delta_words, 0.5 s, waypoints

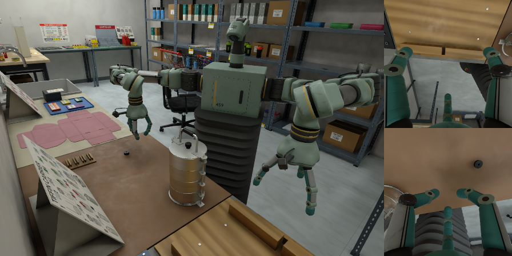R -224 485 925, 3 100 2, 6 -2 100, 40, tips 0 -28 147, 24 14 147, -25 14 147. L 268 389 470, 0 100 0, -97 0 26, 142, tips 0 81 147, 70 -40 146, -70 -41 146. Base. Camera 1499, 2 43 90, 100 -4 0

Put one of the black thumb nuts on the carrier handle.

R left 91 down 106 away 78 tipnear 1 ccw 20 tipleft 1 open 1t500500500i501500500m499500500 L right 0 close 1t500500500i500500500m500500500 B500500500
